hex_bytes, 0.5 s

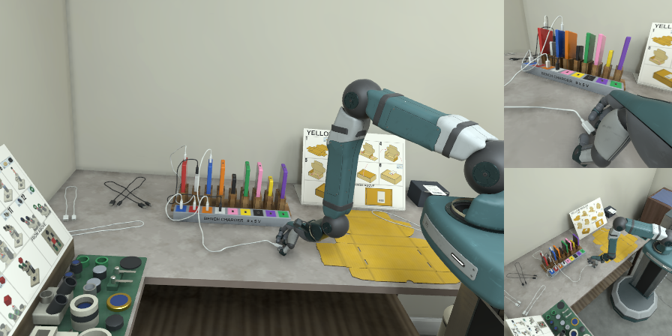R 148 710 1143, -56 83 -1, -9 -4 100, 16, tips 17 25 107, 17 69 107, 6 43 74. Base. Camera 707, 4 37 93, 100 -10 0

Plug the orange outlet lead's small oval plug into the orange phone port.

800800800800800800EAB80E83C8028097A180B800800800800800800
